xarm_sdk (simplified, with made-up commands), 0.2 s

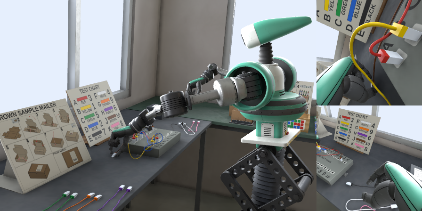R 542 -364 204, -17 47 -86, 93 36 1, 10, tips 15 29 124, 15 64 125, 6 44 74, -10 41 66, -22 39 60. L 614 284 21, 1 49 -87, -99 -8 -6, 10, tips 15 -29 124, 15 -65 125, 7 -43 74, -10 -40 66, -21 -39 60. Base. Camera -427 1721 635, 49 -85 -21, -86 -51 6
right.set_servo_cartesian([542.1, -363.7, 203.6, 179.3, -30.1, 111.5])
right.set_gripper_position(85)
right.move_thumb(15.1, 29.3, 124.3)
right.move_index(15.2, 64.4, 125.1)
right.move_middle(6.1, 43.6, 74.2)
right.move_ring(-9.9, 40.6, 66.0)
right.move_little(-21.6, 39.1, 59.9)
left.set_servo_cartesian([613.6, 284.5, 21.0, -176.0, 29.4, -83.5])
left.set_gripper_position(87)
left.move_thumb(15.1, -29.2, 124.4)
left.move_index(15.1, -64.6, 125.2)
left.move_middle(6.6, -43.3, 73.8)
left.move_ring(-9.7, -40.0, 65.7)
left.move_little(-21.3, -38.9, 59.6)
base.move(0.0, 0.0, 0.0)

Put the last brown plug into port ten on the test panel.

right.set_servo_cartesian([542.0, -363.7, 203.7, 179.3, -30.1, 111.5])
right.move_thumb(15.1, 29.4, 124.3)
right.move_index(14.7, 64.3, 124.9)
right.move_middle(6.0, 43.7, 74.5)
right.move_ring(-9.9, 40.7, 66.1)
right.move_little(-21.4, 39.1, 59.8)
left.set_servo_cartesian([613.4, 284.4, 15.2, -175.9, 29.4, -83.5])
left.set_gripper_position(85)
left.move_thumb(15.2, -29.1, 124.4)
left.move_index(15.3, -65.0, 125.6)
left.move_middle(6.6, -43.4, 74.0)
left.move_ring(-9.8, -40.0, 65.6)
left.move_little(-21.1, -39.1, 59.5)
base.move(0.0, 0.1, 0.0)
